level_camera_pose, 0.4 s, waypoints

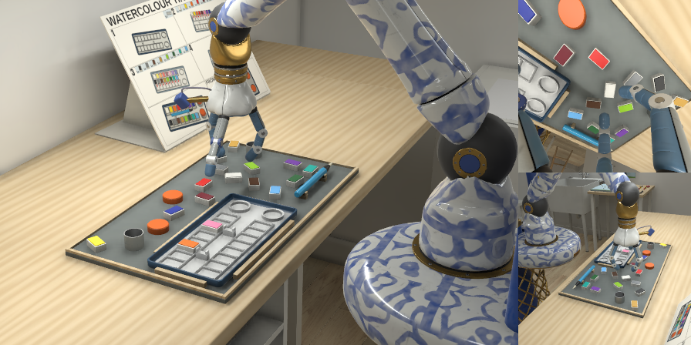R -50 649 1466, 0 100 0, 31 0 95, 102, tips 0 -112 126, 28 16 146, -28 16 147. Base. Camera 716, 0 42 91, 100 0 0
R488662616500600500531500595102t500500500i500500500m500500500 B500500500

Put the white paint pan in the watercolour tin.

R488664616501600500493500600102
